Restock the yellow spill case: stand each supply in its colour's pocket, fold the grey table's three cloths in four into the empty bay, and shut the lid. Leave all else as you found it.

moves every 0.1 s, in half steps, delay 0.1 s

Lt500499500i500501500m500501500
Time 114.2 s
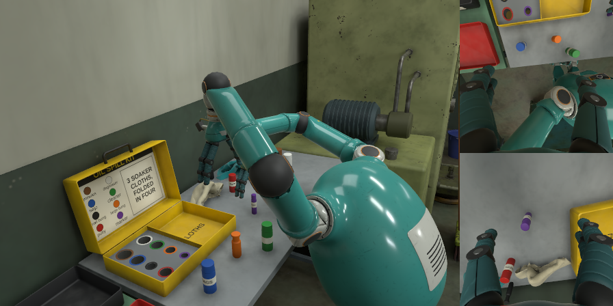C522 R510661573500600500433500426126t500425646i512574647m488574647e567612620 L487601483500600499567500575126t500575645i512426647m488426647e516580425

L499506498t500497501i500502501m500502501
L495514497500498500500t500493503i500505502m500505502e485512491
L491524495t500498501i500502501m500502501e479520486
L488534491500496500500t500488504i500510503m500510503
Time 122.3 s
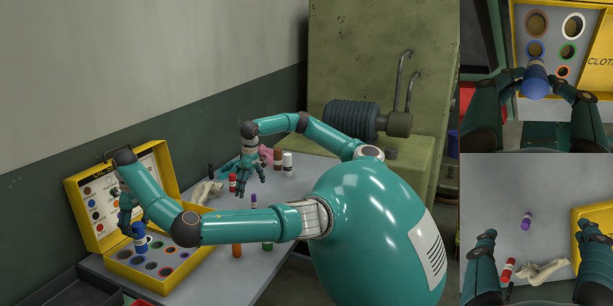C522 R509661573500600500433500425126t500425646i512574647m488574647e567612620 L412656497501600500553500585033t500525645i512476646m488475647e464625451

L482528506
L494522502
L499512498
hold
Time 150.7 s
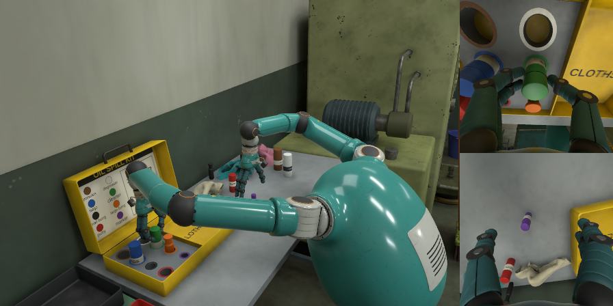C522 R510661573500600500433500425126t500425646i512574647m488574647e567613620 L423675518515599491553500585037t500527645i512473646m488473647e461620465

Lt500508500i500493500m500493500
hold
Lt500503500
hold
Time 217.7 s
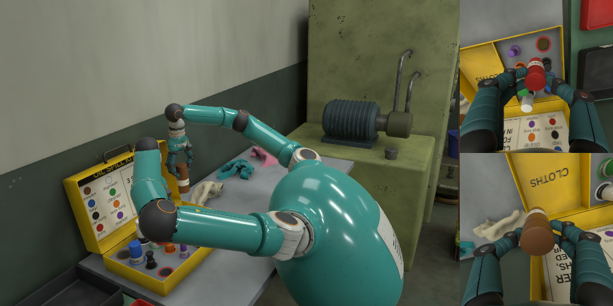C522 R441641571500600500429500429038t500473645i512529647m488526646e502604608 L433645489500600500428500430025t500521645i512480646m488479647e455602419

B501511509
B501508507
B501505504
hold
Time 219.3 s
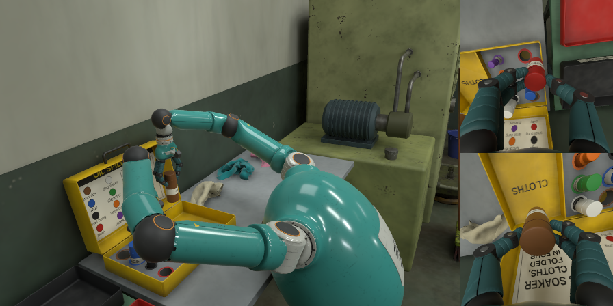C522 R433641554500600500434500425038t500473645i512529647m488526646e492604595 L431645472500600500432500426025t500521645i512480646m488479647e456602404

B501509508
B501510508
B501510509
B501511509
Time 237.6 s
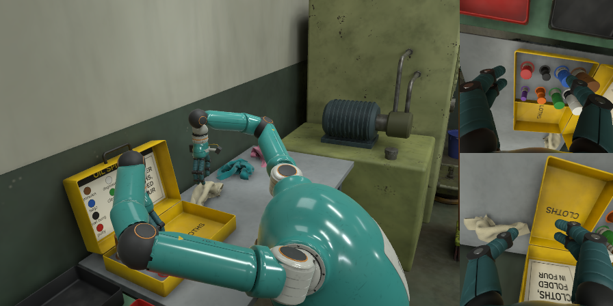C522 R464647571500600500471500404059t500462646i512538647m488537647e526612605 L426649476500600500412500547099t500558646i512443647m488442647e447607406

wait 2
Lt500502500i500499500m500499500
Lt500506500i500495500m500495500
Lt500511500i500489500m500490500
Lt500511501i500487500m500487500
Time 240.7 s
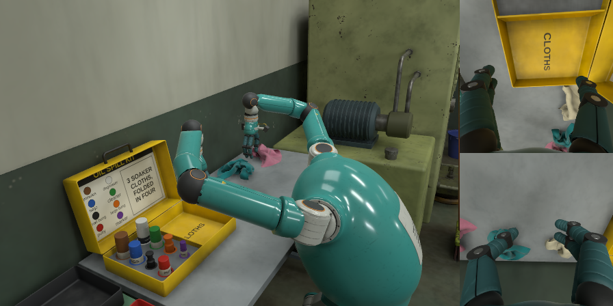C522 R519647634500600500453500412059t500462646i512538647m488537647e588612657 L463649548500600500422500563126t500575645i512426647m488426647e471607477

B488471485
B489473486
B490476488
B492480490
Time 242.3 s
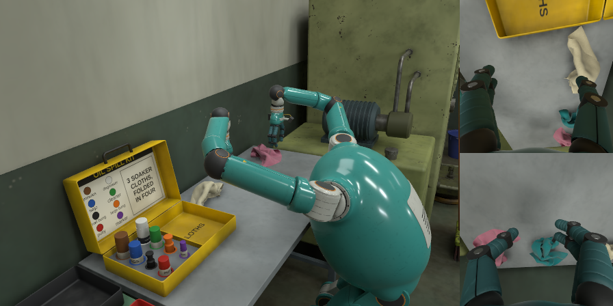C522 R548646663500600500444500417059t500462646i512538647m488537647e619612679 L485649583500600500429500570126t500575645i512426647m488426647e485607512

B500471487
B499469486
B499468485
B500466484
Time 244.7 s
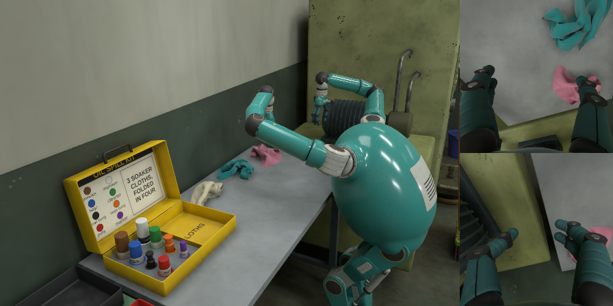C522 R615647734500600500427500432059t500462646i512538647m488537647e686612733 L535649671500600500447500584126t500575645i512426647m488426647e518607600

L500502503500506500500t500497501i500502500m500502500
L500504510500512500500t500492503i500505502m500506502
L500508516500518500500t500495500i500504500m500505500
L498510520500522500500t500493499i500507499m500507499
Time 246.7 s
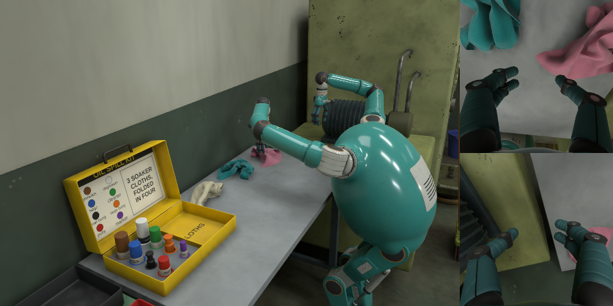C522 R615647734500600500427500432059t500462646i512538647m488537647e686612733 L533670696500600500547500588055t500537646i512465647m488465647e529622623

L500518516501516502500t500495500i500505500m500505500
L499512511501510502500t500496500i500505500m500505500
L499508506500506500500t500495499i500503500m500503500
Lt500490498i500507499m500507499
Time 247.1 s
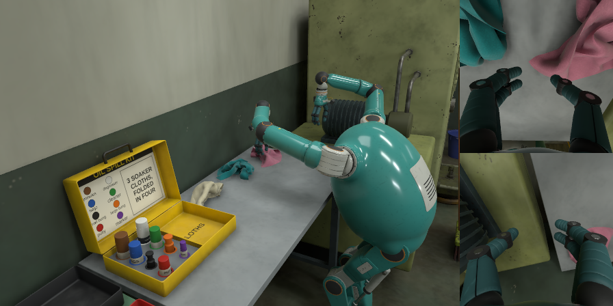C522 R615647734500600500427500432059t500462646i512538647m488537647e686612733 L532674700500600500557500582042t500530646i512471647m488471647e531623626

Lt500499500i500501500m500501500
hold
L500500500
L501504502
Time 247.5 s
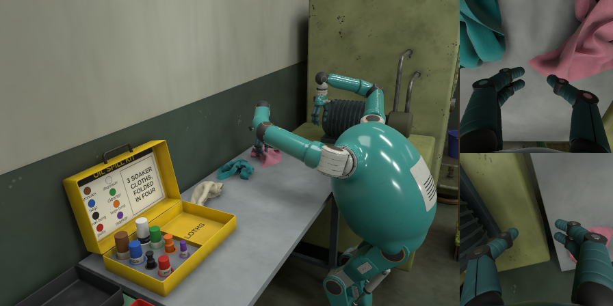C522 R615647734500600500427500432059t500462646i512538647m488537647e686612733 L532674700500600500557500582038t500527645i512472646m488472646e531623626

L504512505i500501500m500501500
L503520508
L505526509t500499500i500501500m500501500
L506530511500502500500t500496499i500503499m500503499
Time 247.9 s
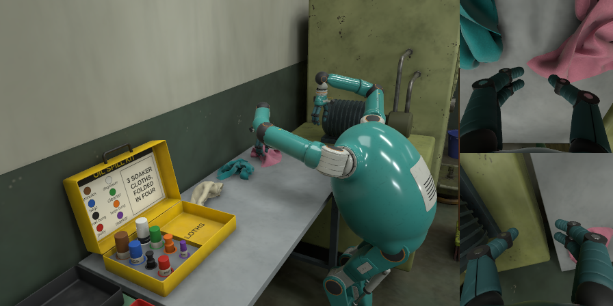C522 R615647734500600500427500432059t500462646i512538647m488537647e686612733 L533677701500600500557500582038t500528646i512473647m488473647e531626627

L507534512t500498500i500502500m500502500
L506536511502502499500t500495499i500504500m500504500
L506538511t500501500i500499500m500499500
L503532508t500501500i500500501m500500501
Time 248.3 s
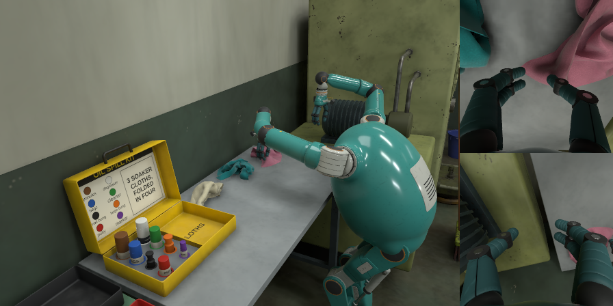C522 R615647734500600500427500432059t500462646i512538647m488537647e686612733 L534685703500600500558500581032t500524645i512476646m488476646e533630629

L502526503i500499500m500499500
L500520500
L500514500
hold
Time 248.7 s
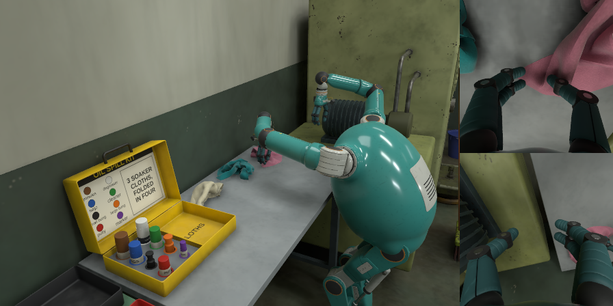C522 R615647734500600500427500432059t500462646i512538647m488537647e686612733 L535690704500600500559500581034t500526645i512475646m488475646e533632629

L500502500
hold
hold
L500502500
L500506500
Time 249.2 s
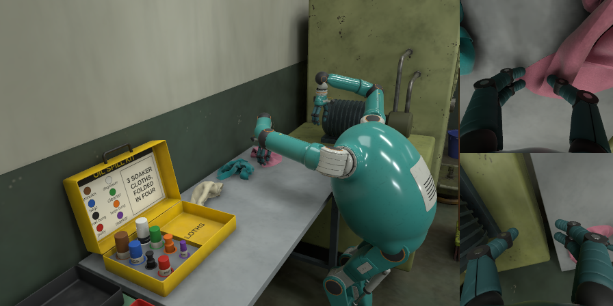C522 R615647734500600500427500432059t500462646i512538647m488537647e686612733 L535691704500600500559500581034t500526645i512475646m488475646e533633629

L500508500
L500506500
L500504500
hold
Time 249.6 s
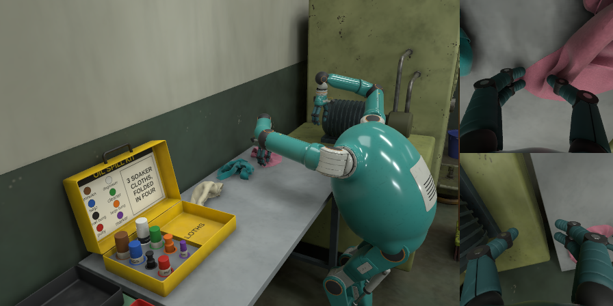C522 R615647734500600500427500432059t500462646i512538647m488537647e686612733 L535692704500600500559500581034t500526645i512475646m488475646e533633629

Lt500501501
hold
hold
L502502499
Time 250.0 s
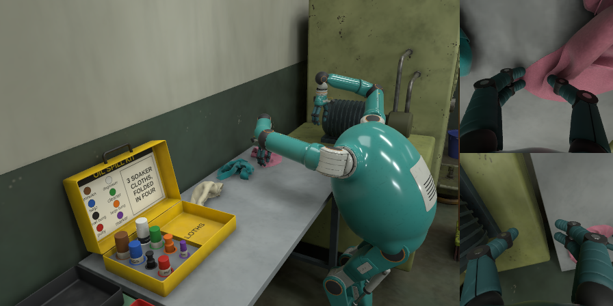C522 R615647734500600500427500432059t500462646i512538647m488537647e686612733 L535692704500600500559500581035t500527646i512475646m488475646e533633629

L504504499
L504504499
L504506499
hold
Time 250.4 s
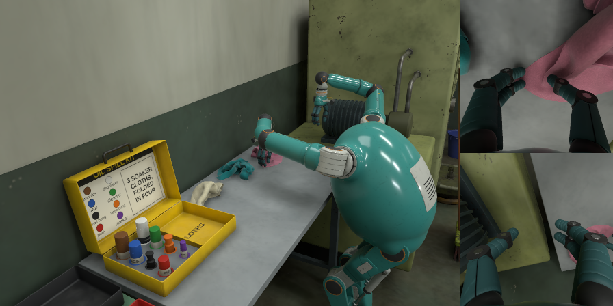C522 R615647734500600500427500432059t500462646i512538647m488537647e686612733 L536692704500600500559499581034t500526646i512475646m488475646e533633629

Lm500500501
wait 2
L502506499
Lt500498499
Lt500486496i500510498m500510498
Lt500474490i500519494m500519494
Lt500469485i500525491m500525491
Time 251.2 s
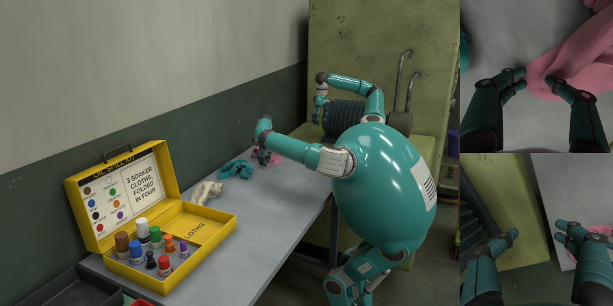C522 R615647734500600500427500432059t500462646i512538647m488537647e686612733 L536693703500600500559500581012t500513642i512483644m488484644e533634629

Lt500476488i500521492m500521492
Lt500486494i500513496m500514495
Lt500483492i500516494m500516494
Lt500482490i500518493m500518492
Lt500481489i500519492m500519492
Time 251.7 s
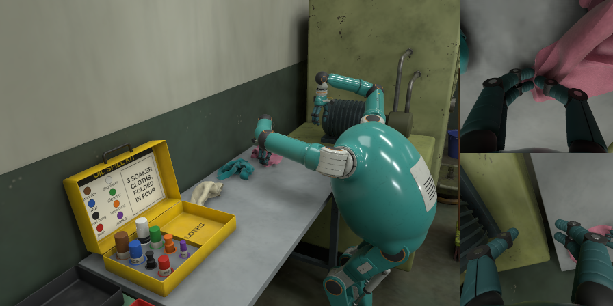C522 R615647734500600500427500432059t500462646i512538647m488537647e686612733 L536693703500600500559500581000t500506641i512490644m488490644e532634629

Lt500480488m500520491
Li500519491
hold
Lt500479488i500520491
hold
Lm500520490
R494500502 Lt500478487i500520490m500521490
R485502504500498500500
R472504504501496502500i500499500
R461504505501494502500 Lm500522489
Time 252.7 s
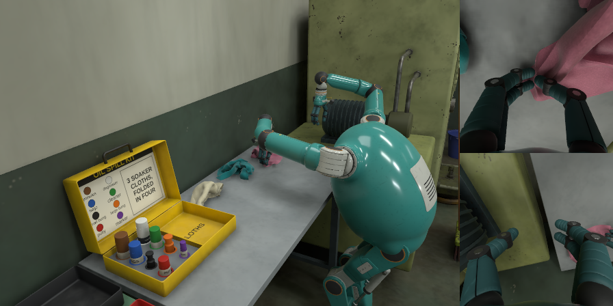C522 R612647734500600500428500431059t500462646i512538647m488537647e683612734 L536693703500600500559500581000t500506641i512490645m488490645e532633629

R451504508501494502500t500501500m500499500
R442506510502494503500
R437508511502492503500t500503500i500498500m500498500
R437508511502490503500t500507499i500495499m500495499
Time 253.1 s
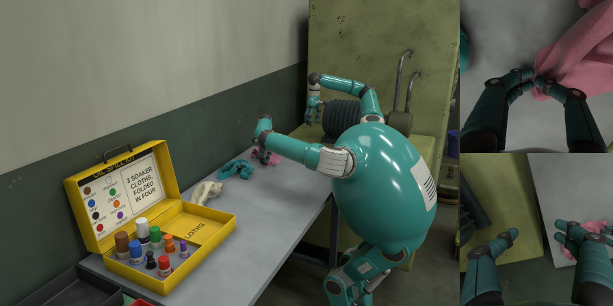C522 R601648736498600501431500428058t500462646i512537647m488537647e672612737 L536693703500600500559500581000t500506641i512490645m488490645e532633629

R436508510502492503500t500502500i500498500m500498500
R436506510502492503500t500499500
R435506511502492503500t500498500e446498502
R435508511502492503500t500499500
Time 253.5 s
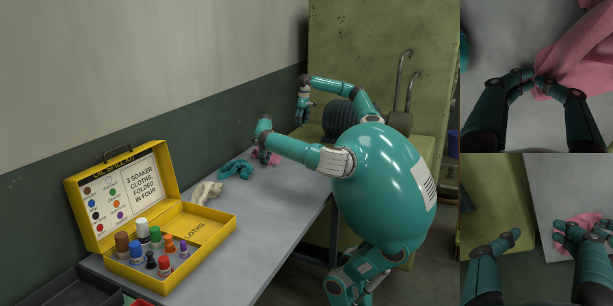C522 R587649738497600502436500423053t500465645i512535647m488535646e659613738 L536693703500600500559500581000t500506641i512490645m488490645e532633629

R437506511504492505500t500501500i500499500m500499500
R437508511504492505500
R437508511502492503500t500502500i500498500m500498500
R436508510502492503500t500507499i500494499m500495499
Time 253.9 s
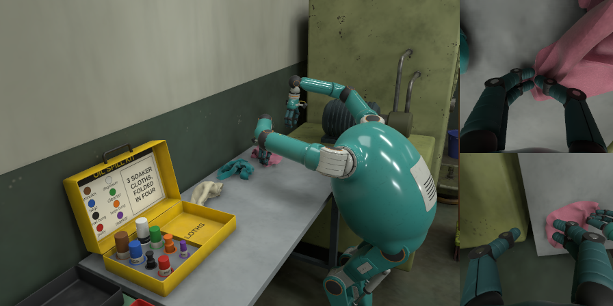C522 R573651741494600504441500419052t500465645i512534647m488534646e647614738 L536693703500600500559500581000t500506641i512490645m488490645e532633629

R436510510502492503500t500502500i500498500m500498500
R437514511502490503500t500507499i500494499m500494499
R443522512502492503500t500498500i500501500m500500501
R447534511i500501500
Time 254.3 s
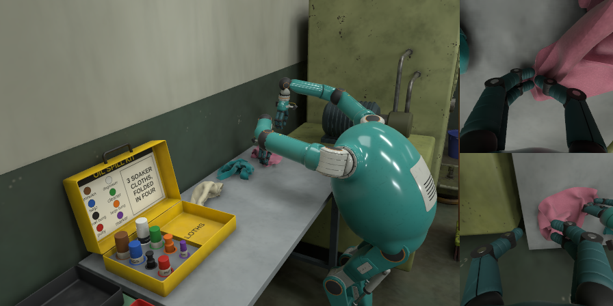C522 R559654743492600505447500415042t500471645i512529646m488530646e634616736 L536693703500600500559500581000t500506641i512490645m488490645e532633629

R457540511t500497501e464508490
R468538508e475512494
R477528506e485514497
R485522504e489508499
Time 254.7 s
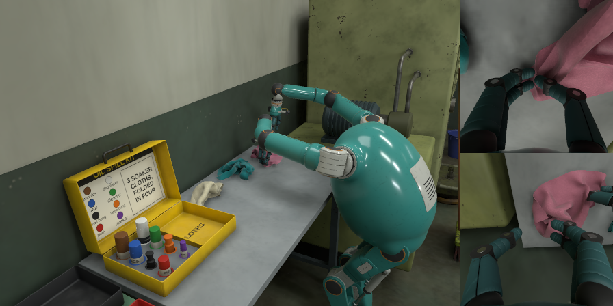C522 R550662745492600505447500415046t500468646i512531646m488531647e628619734 L536693703500600500559500581000t500506641i512490645m488490645e532633629

R491512505 Li500521489
hold
hold
hold
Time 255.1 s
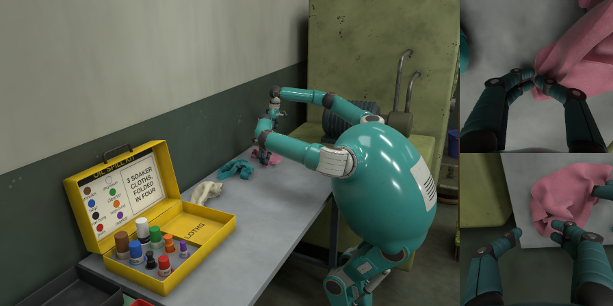C522 R549664746491599506447500415046t500468646i512531646m488531647e627619734 L536693703500600500559500581000t500506641i512490645m488490645e532633629

hold
R500502500
R501502502
hold
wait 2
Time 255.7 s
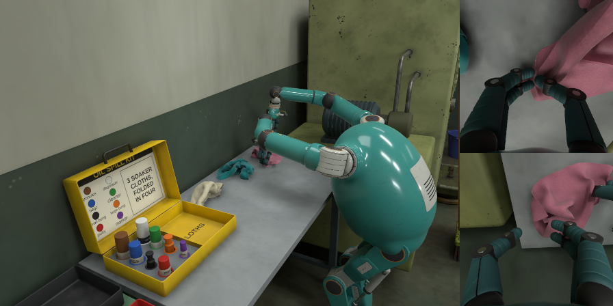C522 R549664746491599506447500415046t500468646i512531646m488531647e627619734 L536693703500600500559500581000t500506641i512490645m488490645e532633629

R504498499500498500500 L500496500
R509494498500496503500 L502486499500500503500
R516490498500496503500 L502472496t500478486i500521490
R520488497500494503500t500499500i500501500m500501500 L502460493502500503500
R523486494498490504500 L502452493
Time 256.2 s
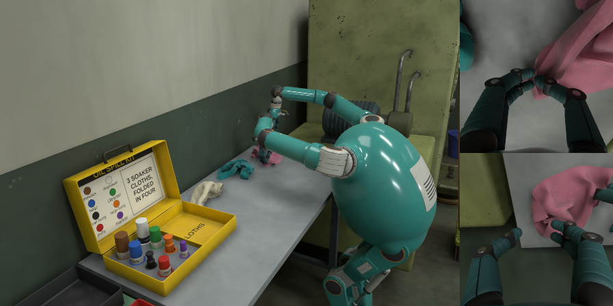C522 R551662745490599505449499414046t500468646i512531646m488531647e631619735 L536688703499600500559500581000t500506641i512490645m488490645e532630628

R528484493498490504500 L504448492502500503500i500521489
R529484492498490504500t500499500 L505446491
R528484490498490504500i500501500m500501500 L506446488502500503500
R528484490498490504500 L504446486505498506500
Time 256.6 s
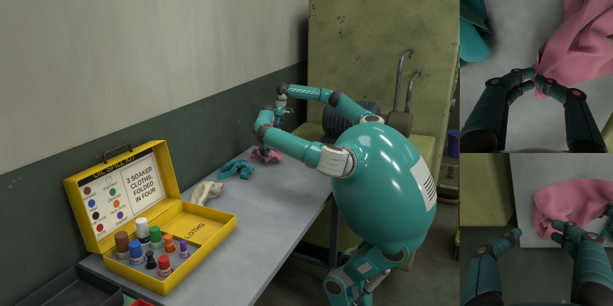C522 R557659744486599503456497410048t500467646i512532646m488532647e639618738 L537677701497600503559500581000t500506641i512490645m488490645e530624625

R527484489498490504500t500499500i500501500 L504446486508494507500
R527486489498490504500 L506448485512492509500
R527488489498488507500 L508448484515492509500
R524490489499486508500 L506448482513492507500
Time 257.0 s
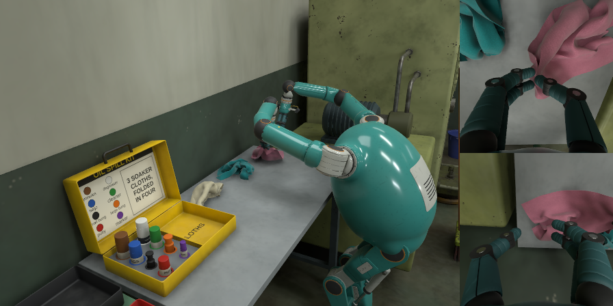C522 R563656741482598501464494407050t500466646i512533646m488532647e647617739 L538665698490599510555497584000t500506641i512490645m488490645e527617619

R520492489499486508500 L505450483511492507500
R511494494 L503470490
L502490496503498500500
R500502500 L500502500
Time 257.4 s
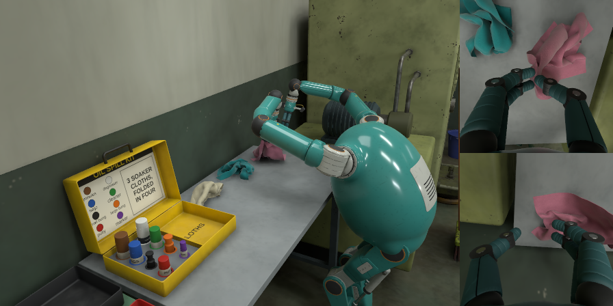C522 R567654739477597499471492405050t500466646i512533646m488532647e652617740 L539656695485598516551494586000t500506641i512490645m488490645e525613616

R500502500500498500500 L498502501
hold
hold
hold
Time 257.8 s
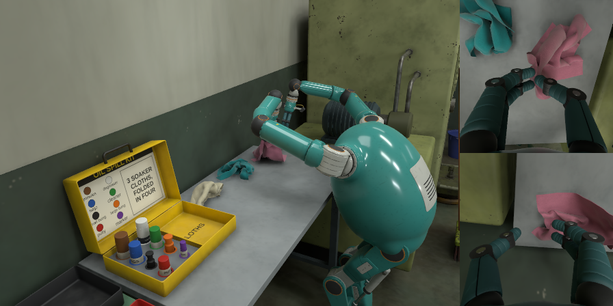C522 R567654739477597499472492404050t500466646i512533646m488532647e652617740 L539657696486598517551493586000t500506641i512490645m488490645e525613616

hold
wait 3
R499504498499506498500
R496510495499510496500t500501500m500499500
R495516494499516496500i500499500
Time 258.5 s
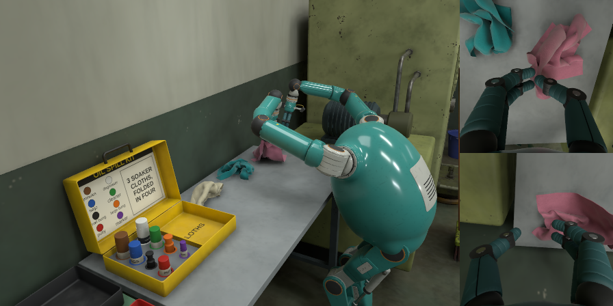C522 R567655739478598499469492405050t500466646i512533646m488532647e651618740 L539657696486598517551493586000t500506641i512490645m488490645e525613616

R494520492498522494500i500500501
R493526491497526492500t500505499i500496500m500496499
R493528491498528491500t500503500i500497500m500497500e480500498
R493530491498530491500t500503499i500497499m500497499e478500497
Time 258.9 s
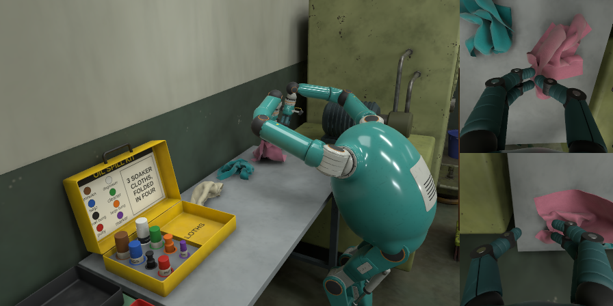C522 R565660737483599501453492412045t500469645i512531647m488530647e648618739 L539657696486598516551493586000t500506641i512490645m488490645e525613616

R491528489497530490500t500508499i500494499m500493499e479500496
R493530488497530490500t500502500i500498500m500498500e478506497
R491530489498530491500t500506499i500495499m500495499
R491530489497530492500t500500501i500499500m500500501
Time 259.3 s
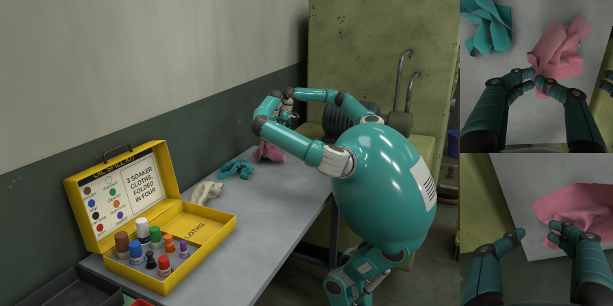C522 R564666735491600502434495425036t500474645i512527646m488526646e642620739 L539657695486598516551493586000t500506641i512490645m488490645e525613616

R493530491495530491500t500505500i500496500m500496500
R494528492497528490500t500500501i500500501m500500501
R495528494498528491500t500506499i500496500m500495499
R497536492498520494500t500498500i500499500m500500501
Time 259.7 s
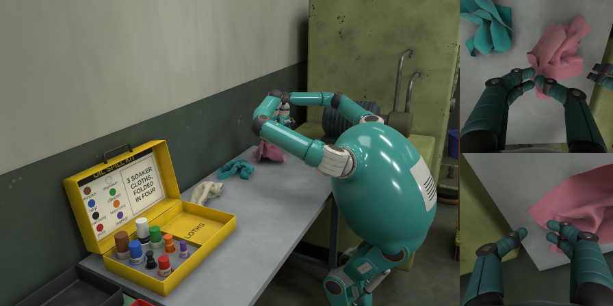C522 R562673733498600501419499442030t500477645i512524646m488524646e637622738 L539657696486598516551493586000t500506641i512490645m488490645e525613616

R497544492498510497500m500501500
R496550495500504500500t500497501
R499550498m500501500
R500544500500500500500e498510501
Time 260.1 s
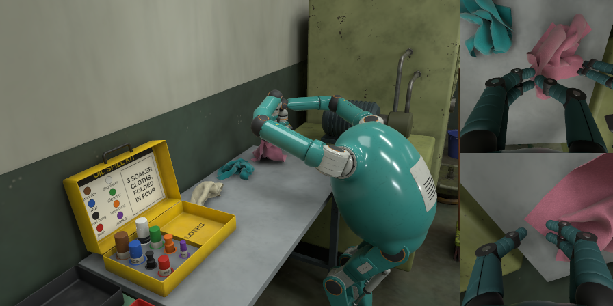C522 R562683732500600500414500449031t500476645i512523646m488524646e636627739 L539657696486598516551493586000t500506641i512490645m488490645e525613616

R500536500m500499500e498510501
R500526500e498512501
R500520500e500506500
hold
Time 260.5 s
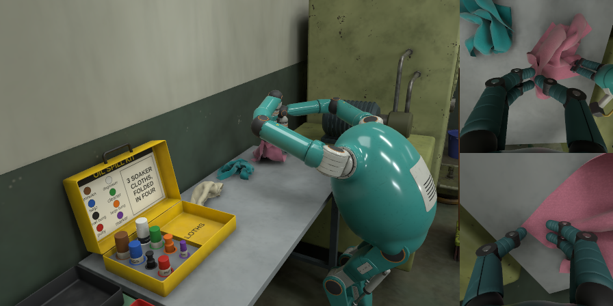C522 R562690732500600500414500448031t500476646i512523646m488523647e636628739 L539656696486598517551493586000t500506641i512490645m488490645e525612616

hold
hold
hold
hold
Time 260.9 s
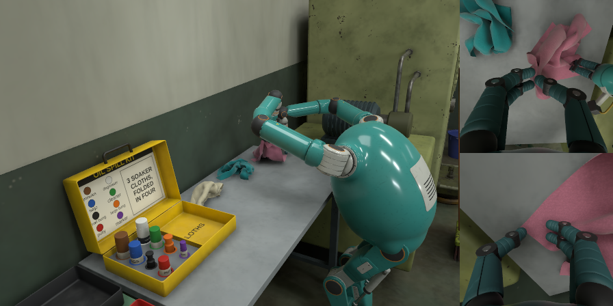C522 R562691732500600500414500448031t500476646i512523646m488523646e636628739 L539657696486598516551493586000t500506641i512490645m488490645e525613616

hold
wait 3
R500504500
R500508500
R500510500
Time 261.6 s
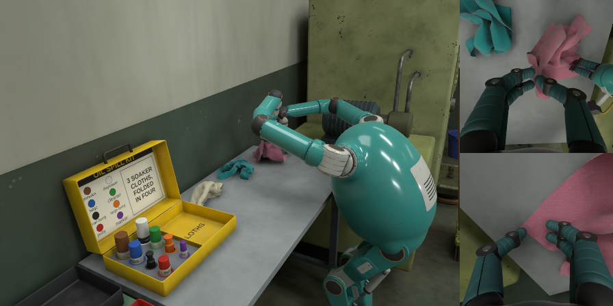C522 R562691732500600500414500448031t500476646i512523646m488523646e636629739 L539657696486598517551493586000t500506641i512490645m488490645e525613616

R500508500
R500506500
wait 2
Rt500501500
Rt500513496i500491498m500491498
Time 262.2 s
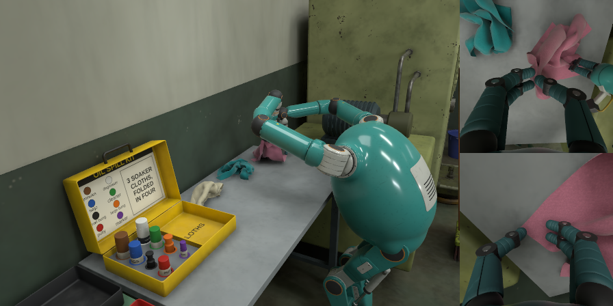C522 R561692732500600500414500448031t500476645i512523646m488523646e636629739 L539657695486598517551493586000t500506641i512490645m488490645e525613616

Rt500525490i500481494m500481494
Rt500531484i500475490m500475490
Rt500520490i500482493m500482493
Rt500506499i500493498m500492498
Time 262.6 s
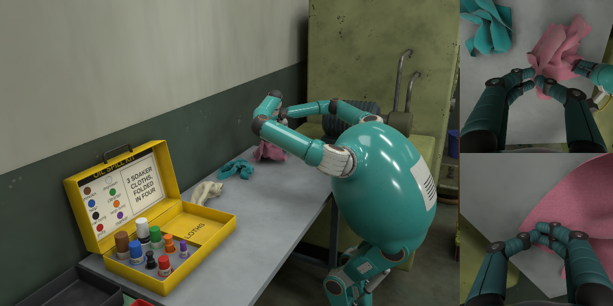C522 R561693732500600500414500448000t500500635i512505640m488504640e636629739 L539657696486598516551493586000t500506641i512490645m488490645e525613616

Rt500501503i500497501m500496501
Rt500487508i500507505m500508505
Rt500498503i500498501m500499501
Rt500494506i500502503m500501503
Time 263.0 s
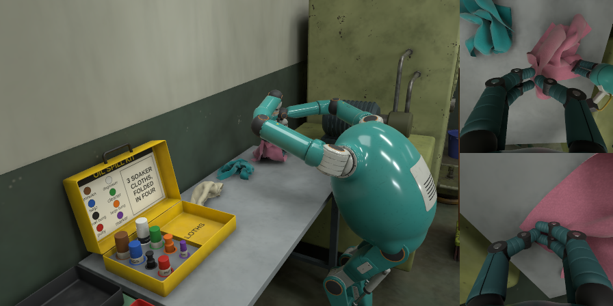C522 R562692732500600500414500448000t500494642i512507644m488507644e636629739 L539657696486598517551493586000t500506641i512490645m488490645e525612616

Ri500500503
Rt500499503i500500502m500500502
Rt500502501i500497501m500498501
Rt500503501i500496501m500497501
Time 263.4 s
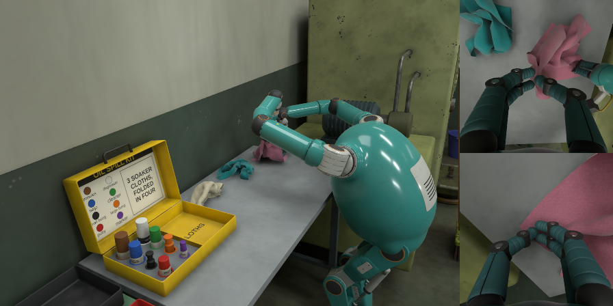C522 R561692732500600500414500448000t500494645i512505646m488505646e636629739 L539657695486598517551493586000t500506641i512490645m488490645e525613616

Rt500504501m500496501
Rt500504500i500495500m500496500
Rt500512494i500490496m500491496
Rt500524485i500480490m500481490
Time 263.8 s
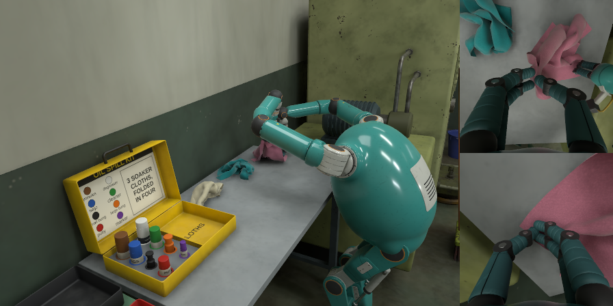C522 R561692732500600500414500448000t500497646i512502647m488502647e636629739 L539657695486598517551493586000t500506641i512490645m488490645e525613616

Rt500531477i500475484m500475484
Rm500476485
Rt500527480
Rt500521484i500483489m500483489
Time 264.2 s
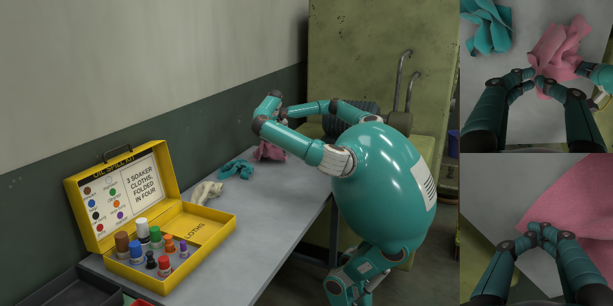C522 R562693732500600500414500448000t500509639i512492641m488492641e636629739 L539657696486598516551493586000t500506641i512490645m488490645e525613616

Rt500518486i500486491m500486491
hold
Rt500516488i500485491m500485491
Rt500515489
hold
Rt500516488
Ri500485490
